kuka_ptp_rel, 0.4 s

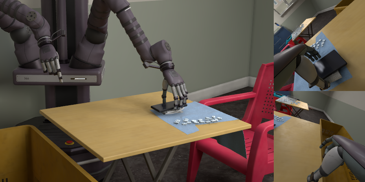R joints 19 40 56 114 92 -39 -100, 500 73 153, -6 26 -96, 97 22 0, 68, tips 15 -15 140, 15 100 141, 7 35 80, -9 32 70, -22 32 63. L joints -11 43 -64 121 -53 -30 56, 496 552 36, -1 0 -100, -88 -47 0, 84, tips 15 7 140, 21 -92 141, 4 -92 141, -12 -92 136, -28 -94 121. Torso joints 230. Camera 2419 403 613, -97 0 -26, 0 100 1

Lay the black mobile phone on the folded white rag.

R: GRIP(68.0)
L: PTP_REL {A1 -0.88, A2 -1.89, A3 -0.53, A4 0.37, A5 -1.67, A6 1.26, A7 0.58}
L: GRIP(83.6)
